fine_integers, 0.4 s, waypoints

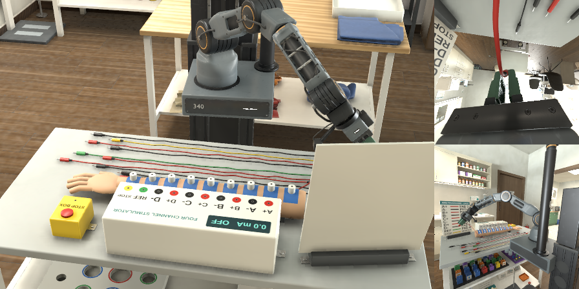R 560 452 195, 3 66 -75, -96 -18 -20, 11. Base. Camera 1871 183 1035, -83 -8 -54, -10 99 0
55984,45183,19495,-19813,15179,5342,1060,0,0,0

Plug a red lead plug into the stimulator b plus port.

55322,33846,21973,-23925,12957,1842,0,13,-1,1
